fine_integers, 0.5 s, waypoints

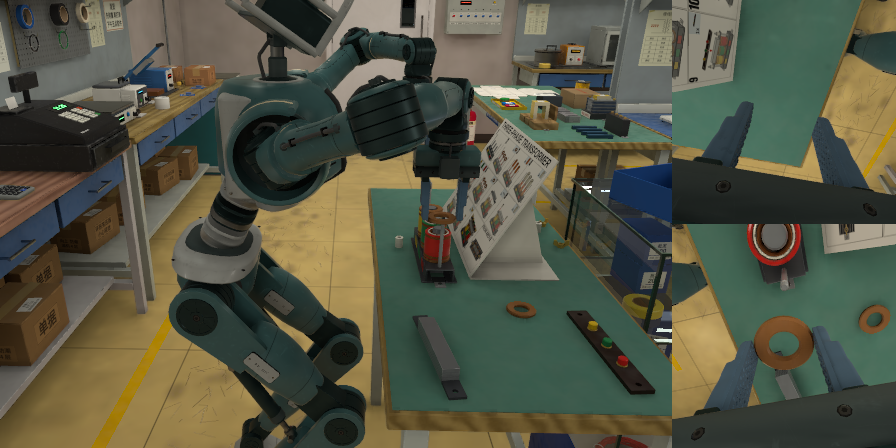R 341 -198 161, 0 -1 -100, 100 -2 0, 51. L 334 203 198, 0 0 -100, -100 1 0, 55. Base. Camera 158 -1161 525, -1 93 -37, 100 1 0
34099,-19781,16069,22360,21994,-62,5085,33371,20265,19820,-22070,22339,73,5455,0,0,0

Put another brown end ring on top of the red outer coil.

29976,-10763,17742,22401,22044,-39,4596,33382,20271,19844,-22075,22342,62,5455,1,1,0
